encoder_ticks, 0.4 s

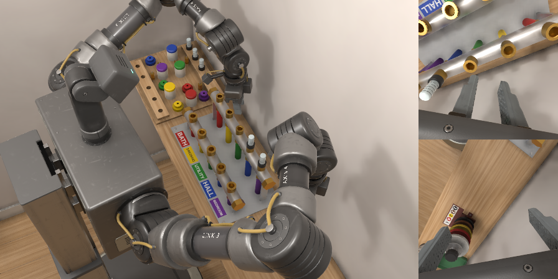R joints 154 43 -131 122 -75 41 -152, 406 -335 387, 0 0 -100, 76 65 0, 110. L joints 113 17 -106 108 -69 13 138, 507 94 234, 9 -9 -99, 68 73 0, 30. Torso joints 738. Base. Camera -54 -722 1422, 28 51 -81, 87 -50 -1
3803,2534,560,3434,1196,2515,315,110,3339,2243,840,3272,1260,2200,3620,30,738,0,0,2048

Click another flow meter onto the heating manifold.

3802,2534,560,3436,1196,2514,316,110,3314,2409,782,3278,1263,2162,3468,30,739,0,0,2048
